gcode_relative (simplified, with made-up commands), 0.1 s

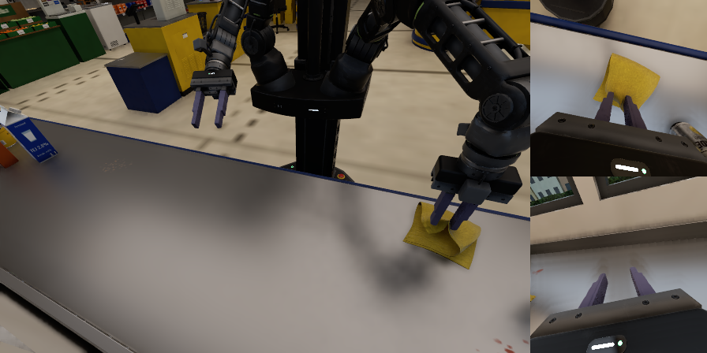R 580 -110 1035, 85 22 -47, 25 -97 0, 50. L 588 451 884, 0 0 -100, 3 100 0, 24. Camera 1010 270 1329, -65 -36 -67, -40 91 -10

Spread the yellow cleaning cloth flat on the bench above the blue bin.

T2 G91 G1 X-0.2 Y-0.2 Z1.2 A0.0 B0.0 C0.0 S14.0
